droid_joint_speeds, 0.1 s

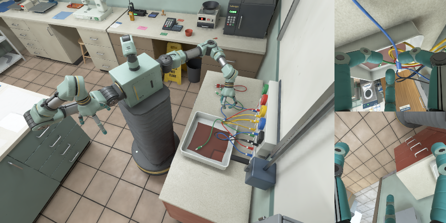R joints 163 69 -106 123 -110 162 116, 218 -344 441, 0 0 -100, 57 82 0, 142, tips 0 -82 147, 71 41 147, -71 41 147. L joints 76 83 -84 107 119 -62 -105, 466 397 130, 37 -41 -83, 75 67 1, 29, tips 0 23 133, 19 -11 132, -20 -11 132. Torso joints 434. Base. Camera 852 -349 1132, -51 33 -79, 63 77 -8

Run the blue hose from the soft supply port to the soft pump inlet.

[0.00, 0.00, 0.00, 0.00, 0.00, 0.00, 0.01, 0.00, 0.000, 0.000, 0.000, 0.000, 0.000, 0.000, 0.000, 0.000, 0.000, -0.01, 0.00, 0.00, 0.00, -0.01, 0.01, -0.01, 0.80, 0.000, 0.000, 0.000, 0.000, 0.000, 0.000, 0.000, 0.000, 0.000, 0.000, 0.000, 0.000, 0.00]
